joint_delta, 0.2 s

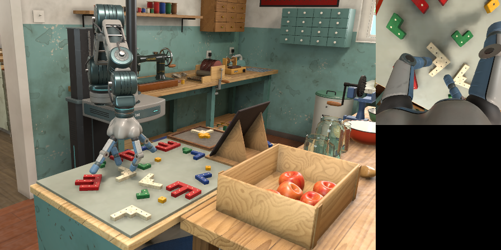R joints 68 -40 34 103 0 43 -28, 474 -343 57, 1 0 -100, 100 0 1, 47, tips 0 -33 157, 124 0 138, 0 33 157, -124 0 138. Torso joints 590. Base. Camera 1306 -1052 507, -61 74 -28, 77 64 3

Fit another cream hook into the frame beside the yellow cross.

R501499500502502496499499t500500500i499500500m500500500r500500500 B500500500
